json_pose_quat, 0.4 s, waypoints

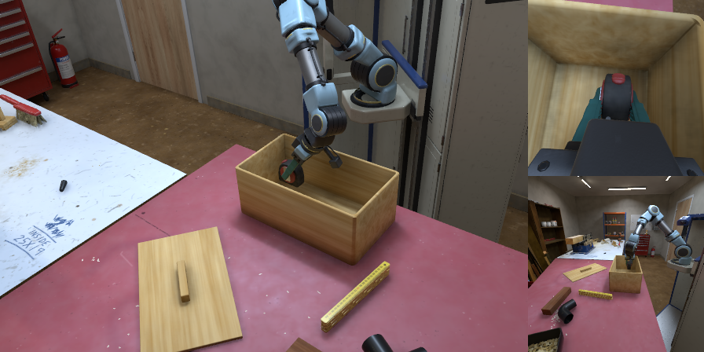R 458 -447 95, -39 -39 -83, -70 71 0, 32. Camera 1619 -561 896, -82 3 -57, 9 99 -8
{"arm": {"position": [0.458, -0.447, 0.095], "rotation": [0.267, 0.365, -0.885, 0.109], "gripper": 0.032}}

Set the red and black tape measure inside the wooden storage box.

{"arm": {"position": [0.458, -0.447, 0.047], "rotation": [0.266, 0.369, -0.884, 0.111], "gripper": 0.000}}
